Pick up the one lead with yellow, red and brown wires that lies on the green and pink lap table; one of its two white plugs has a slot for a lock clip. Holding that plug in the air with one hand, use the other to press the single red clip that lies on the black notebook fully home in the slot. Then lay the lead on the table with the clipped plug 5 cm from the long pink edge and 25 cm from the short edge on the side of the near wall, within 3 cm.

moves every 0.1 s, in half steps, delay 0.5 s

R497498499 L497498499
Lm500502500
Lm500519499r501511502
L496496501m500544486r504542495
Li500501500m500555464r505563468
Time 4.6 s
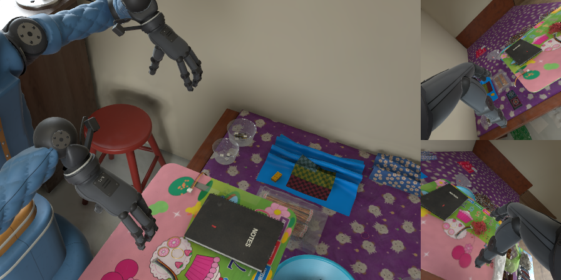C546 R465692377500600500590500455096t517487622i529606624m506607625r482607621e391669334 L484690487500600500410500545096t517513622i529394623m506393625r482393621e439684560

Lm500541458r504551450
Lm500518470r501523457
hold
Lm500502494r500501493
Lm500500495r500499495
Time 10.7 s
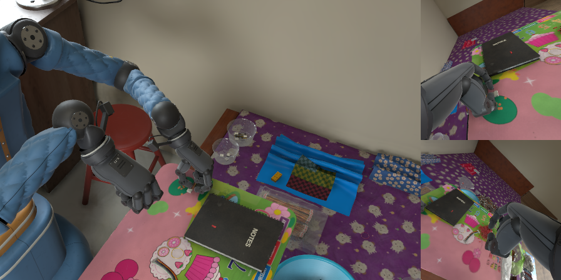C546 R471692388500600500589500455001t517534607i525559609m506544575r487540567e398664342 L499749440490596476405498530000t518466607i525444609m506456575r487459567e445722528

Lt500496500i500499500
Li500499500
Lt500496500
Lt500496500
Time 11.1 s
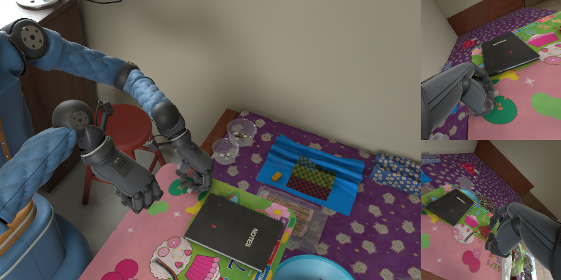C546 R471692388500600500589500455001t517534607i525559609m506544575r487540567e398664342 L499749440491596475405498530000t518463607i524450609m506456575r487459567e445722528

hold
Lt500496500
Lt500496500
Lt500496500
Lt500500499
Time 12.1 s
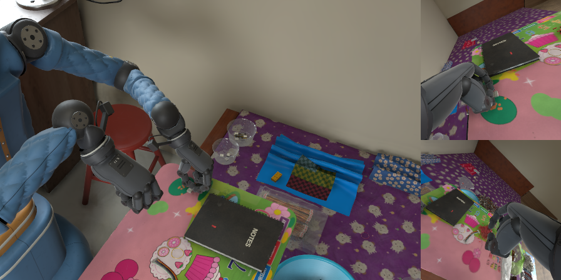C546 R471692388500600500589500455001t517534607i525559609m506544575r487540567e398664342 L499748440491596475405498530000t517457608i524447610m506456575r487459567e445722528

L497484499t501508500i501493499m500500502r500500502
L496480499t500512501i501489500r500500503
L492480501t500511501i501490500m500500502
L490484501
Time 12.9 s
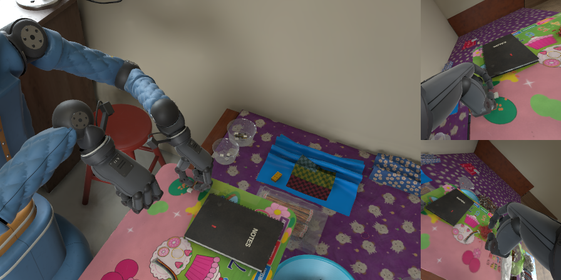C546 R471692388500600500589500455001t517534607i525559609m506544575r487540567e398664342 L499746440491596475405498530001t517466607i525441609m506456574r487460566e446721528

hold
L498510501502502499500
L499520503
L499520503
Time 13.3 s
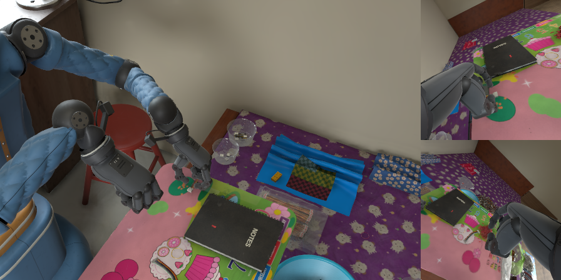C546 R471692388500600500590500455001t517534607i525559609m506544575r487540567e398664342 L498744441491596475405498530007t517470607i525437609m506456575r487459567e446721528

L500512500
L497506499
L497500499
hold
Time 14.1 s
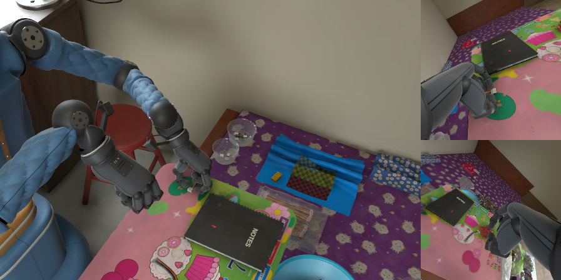C546 R471692388500600500589500455001t517534607i525559609m506544575r487540567e398664342 L498749441491597476405498531007t517470607i525437609m506456575r487459567e445722529

hold
L497500499t500500501
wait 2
Lt500496500i500505500
hold
L498500501i500505500
Lt500498500i500505500
Li500505500
Lt500502501i500501500
Lt500500499i500502498m500500499r500500499
Lt500497498i500504497m500500497r500500497
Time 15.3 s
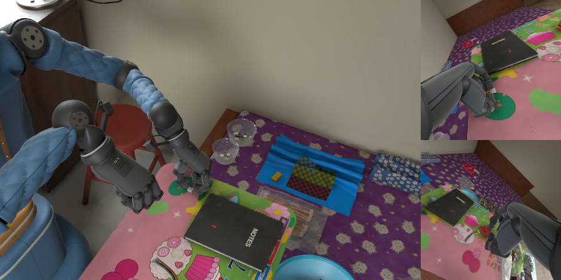C546 R471692388500600500589500455001t517534607i525559609m506544575r487540567e398664342 L498749441491597476405498531002t517467607i525441609m506456575r487459567e445722528

Lt500498499i500503498
Lt500496499i500504498m500500497r500500497
Lt500495499m500500497r500500497
L497500499i499505498m500500497r500500497
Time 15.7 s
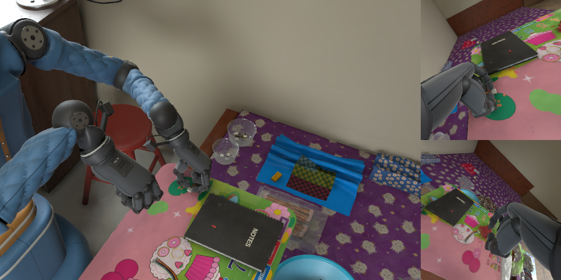C546 R471692388500600500589500455001t517534607i525559609m506544575r487540567e398664342 L498749441491597476405498531001t518467607i525444609m506456575r487459567e445722529

Lt500494498i499506497m500500497r500500497
hold
Lm500500497r500499497
hold
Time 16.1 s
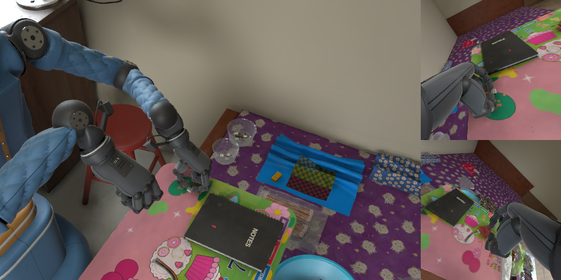C546 R471692388500600500589500455001t517534607i525559609m506544575r487540567e398664342 L498749441491597476405498531001t518467606i525444609m506456571r487459563e445722529

Lm500500497r500499498
R497498499505506502500 L498496501
R499498496515516505500e497492499 L498488501m500499498r500499499
R499500496522524507500 L497478499t501495499r500499499
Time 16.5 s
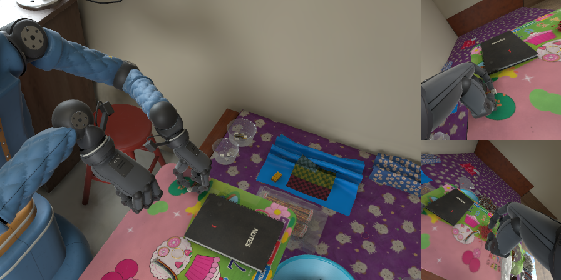C546 R471691388500600500589500455001t517534607i525559609m506544575r487540567e398664342 L498749441491597476405498531000t517467607i525444609m506456568r487459560e445722529

R496498495524526507500e500498500 L497470499t501497499i500504498
R496502495524524507500 L497464499i500503499m500500501r500500501
R497500492522524507500 L497458499m500501502r500501502
R496502495522526509500 L497450499m500501503
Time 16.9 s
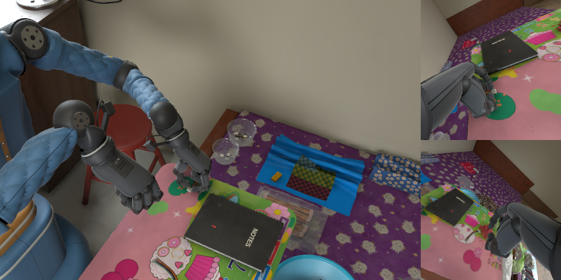C546 R471692388498600503588503452001t517534607i525559609m506544575r487540567e398664342 L498749441490597476405498531000t517467607i525444609m506456565r487458557e445722529

R497500497524526508500 L498442501r500501502
R496502495524526507500 L498432501
R496502495522526507500 L497426499
R496502495522524507500 L496426495498500501500
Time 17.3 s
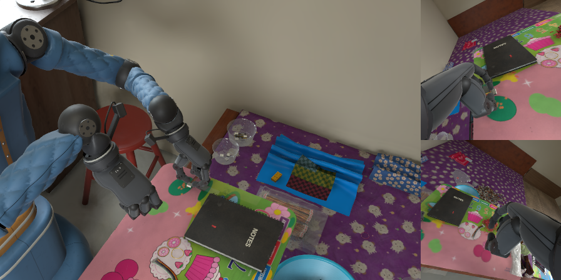C546 R471692388496598521577517438001t517534607i525559609m506544575r487540567e397663342 L498743441491597476405498531001t517467607i525444609m506455564r486457557e446720528

R496502495522524509500 L495426491
R496502495522526509500 L490428484496500501500
R496500495524526507500 L484434474492500503500
R496502495524524507500 L480444460488498502500
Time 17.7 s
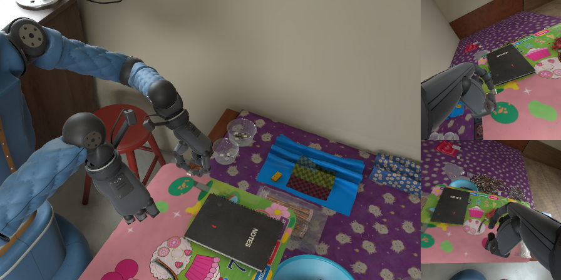C546 R470693387496592540561533429001t517534607i525559609m506544575r487540567e397666341 L498730441491597476405499531000t517467607i525444609m506456567r487459560e450716527

R496504495522524507500 L475454452485498501500
R495502498522524507500 L473464446484498502500
R495502498524526508500 L471476440482498502500
R494502496524526508500 L467484437480498503500e501512460
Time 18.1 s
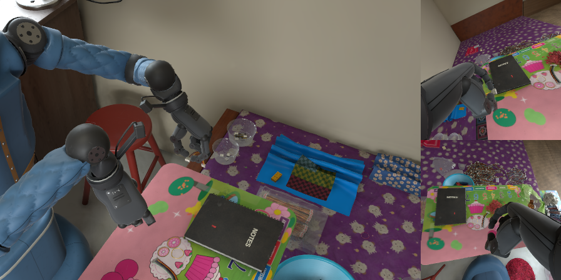C546 R470693387500583555544550425001t517534607i525559609m506544575r487540567e397669340 L497714438490596474405499531000t517467607i525444609m506456567r487459560e455711522

R494502496522524507500 L467488437480498503500
R495502498522524507500 L467488437482498502500
R496502499524526508500 L467490437482498502500
R495504498522526509500 L468490439480498503500
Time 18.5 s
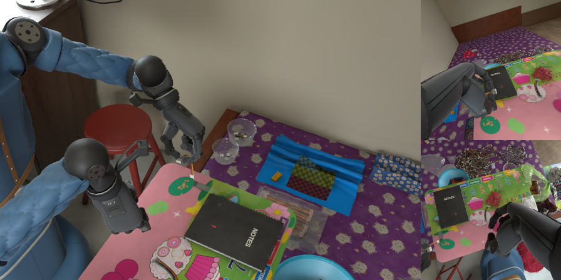C546 R470694387507572569527565429001t517534607i525559609m506544575r487540567e395673338 L491705427489592462404500529000t517467607i525444609m506456567r487459560e458710513

R493504498522524507500 L468490439480496503500
R494502500524524507500 L469490441482496502500
R496502499524524508500 L473490446484498502500
R496502499522524507500 L478492455486498503500
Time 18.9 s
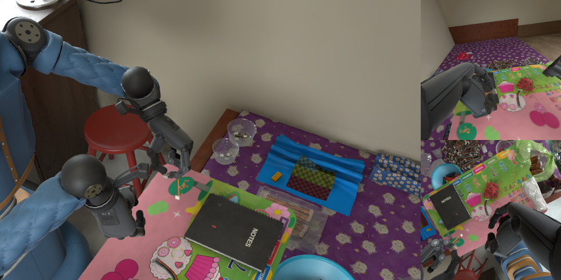C546 R470695386516562577512576436001t517534607i525559609m506544575r487540567e394678336 L485703414487586451404502528000t517467607i525444609m506456567r487459560e457713504

R494502500522526507500 L481494464488498502500
R494502500517520507500 L485494476492500501500
hold
hold
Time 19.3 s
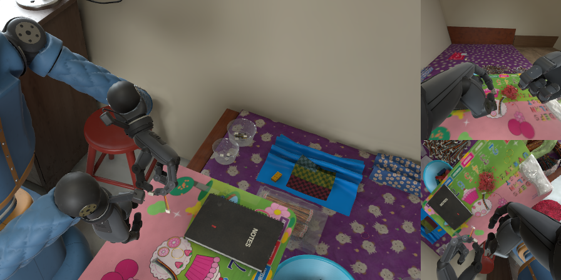C546 R470696386529548583495587451001t517534607i525559609m506544575r487540567e391683333 L478701400487578439403504525000t517467607i525444609m506456567r487459560e455717494

R498496501500500500500
hold
hold
hold
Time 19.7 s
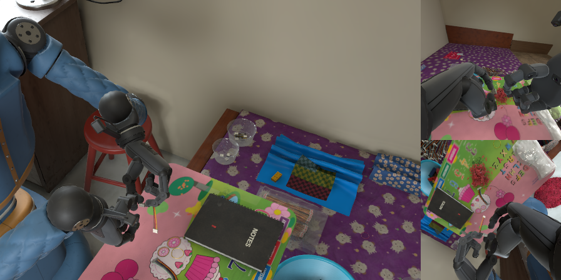C546 R469696386542537583482593468001t517534607i525559609m506544575r487540567e388688331 L474700391486572432403504524000t517467607i525444609m506456567r487459560e452720488

hold
hold
hold
hold
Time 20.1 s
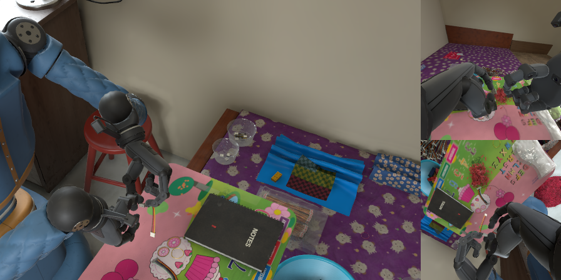C546 R469696386542537583482593468001t517534607i525559609m506544575r487540567e388688331 L474700391486572432403504524000t517467607i525444609m506456567r487459560e452720488

hold
hold
hold
hold
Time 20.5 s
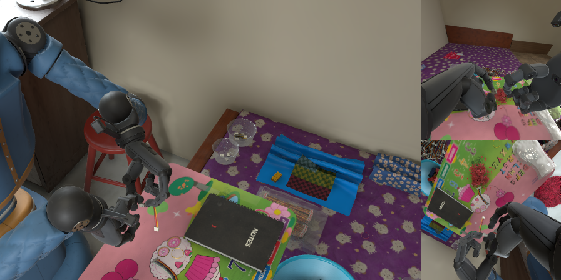C546 R469696386542537583482593468001t517534607i525559609m506544575r487540567e388688331 L474700391486572432403504524000t517467607i525444609m506456567r487459560e452720488

R503500509490500501500
R507504519480502505500
R507502521480502505500
R506502517482500504500
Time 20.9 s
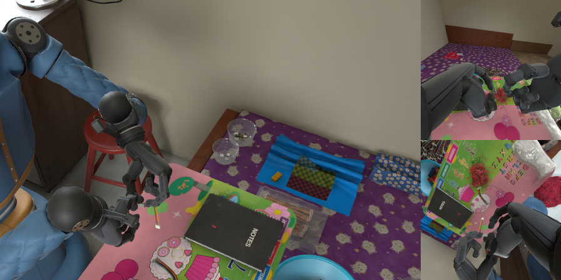C546 R469696386542537583482593468001t517534607i525559609m506544575r487540567e388688331 L474700391486572432403504524000t517467607i525444609m506456567r487459560e452720488

R503502514484500503500
R502500512488502502500
hold
R499496503498500501500
